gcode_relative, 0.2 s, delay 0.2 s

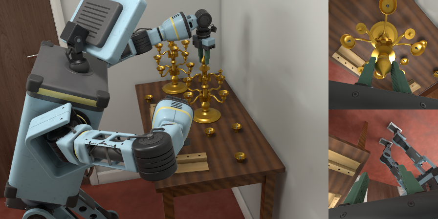R 333 -146 253, -25 20 -95, -72 -70 4, 60. L 631 464 310, 0 0 -100, 47 -88 0, 31. Base. Camera 249 -1234 1055, 9 86 -50, 99 -14 -8

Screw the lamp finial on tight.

T2 G91 G1 X0.0 Y0.0 Z0.0 A0.0 B0.0 C-23.8 S0.0
